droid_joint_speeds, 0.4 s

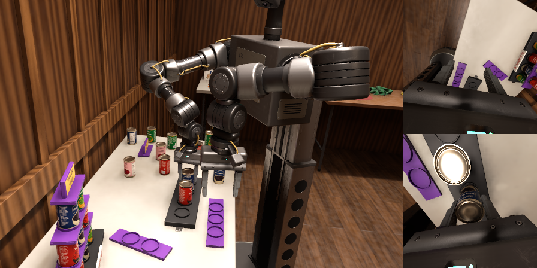R joints 78 -1 -118 111 -68 -21 -39, 335 -39 89, 0 0 -100, 86 -50 0, 51. L joints 119 61 -125 127 -75 6 45, 400 400 297, 0 0 -100, 95 -30 0, 69. Torso joints 806. Base. Camera 725 1064 750, -34 -86 -37, -94 35 6

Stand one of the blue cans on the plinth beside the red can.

[-0.06, 0.00, -0.03, -0.06, 0.03, -0.04, -0.06, 0.63, 0.00, 0.00, 0.00, 0.00, 0.00, 0.00, 0.00, 0.37, 0.000, 0.000, 0.000, 0.000]
